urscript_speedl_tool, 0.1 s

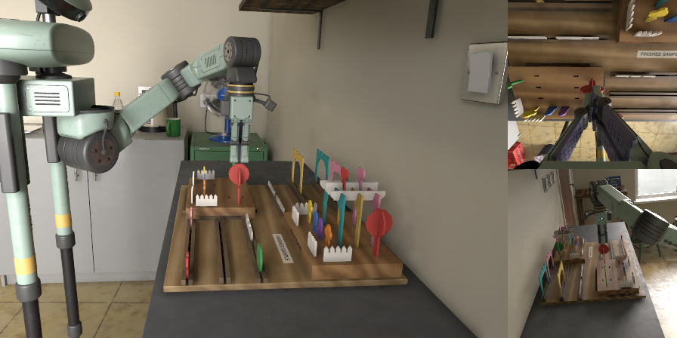R -28 223 991, 0 100 0, 12 0 -99, 0. Base. Camera 386, 1 25 97, 100 -3 0

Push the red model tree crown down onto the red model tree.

speedl(in_tool([0.000, 0.000, 0.010, 0.00, 0.00, 0.00]), a=5)
rq_move(255)
set_base([0.000, 0.000, 0.00])
